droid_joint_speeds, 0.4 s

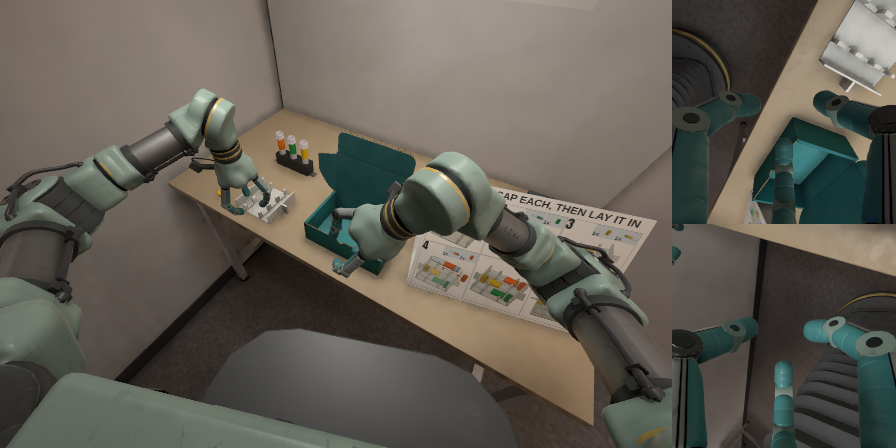R joints 61 17 -58 130 -154 118 6, 385 56 252, 16 51 -85, -59 -64 -49, 43, tips 0 -33 146, 24 14 145, -24 14 145. L joints 67 50 -61 95 -147 120 34, 533 324 181, 7 -2 -100, 81 58 5, 50, tips 0 37 146, 27 -16 146, -27 -15 146. Torso joints 436. Base. Camera 103 17 667, 63 12 -77, 19 -98 0

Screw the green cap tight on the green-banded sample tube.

[0.12, -0.04, -0.18, -0.04, 0.10, -0.16, 0.37, 0.64, 0.000, -0.011, 0.004, 0.016, 0.011, 0.006, -0.016, 0.011, 0.006, 0.08, -0.06, -0.12, -0.04, 0.01, 0.08, 0.23, 0.63, 0.000, -0.002, -0.001, 0.000, 0.000, 0.000, 0.000, 0.000, 0.000, -0.003, 0.000, 0.000, 0.000]
